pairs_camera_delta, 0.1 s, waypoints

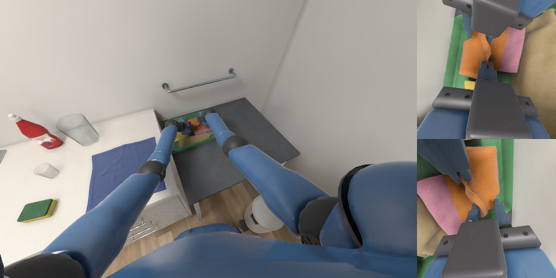R -55 -132 1004, -28 4 96, -32 -95 -5, 34. L -118 -84 974, 37 -6 93, 35 93 -8, 3. Base. Head -10 52. Camera 1541, 0 -61 -79

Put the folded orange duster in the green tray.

R: position x=+10 y=+16 z=-12 rotation rx=+0.6 ry=-0.1 rz=+0.0 | L: position x=-6 y=+2 z=-1 rotation rx=+0.1 ry=-0.3 rz=+0.1 grip=-3
